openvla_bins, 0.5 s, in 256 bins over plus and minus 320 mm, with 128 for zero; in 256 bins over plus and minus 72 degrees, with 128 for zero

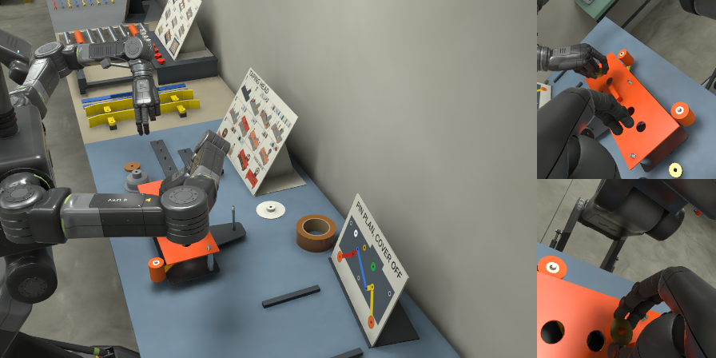R -244 95 1481, 0 83 57, -99 5 -9, 20, tips 15 26 124, 24 63 126, 6 61 125, -10 42 56, -22 42 51. L -375 -162 1660, 0 83 56, -21 -55 81, 56, tips 15 -12 124, 24 -82 125, 6 -83 125, -10 -40 66, -22 -40 59. Base. Camera 1063, 1 -83 -56

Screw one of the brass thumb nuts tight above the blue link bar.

107 120 142 128 95 106 16 128 128 128 128 128 128 128 128 128 128 128 128 128 128 128 128 128 128 128 128 128 148 128 128 128 128 128 128 128 128 128 128 128 128 128 128 128 128 128 128
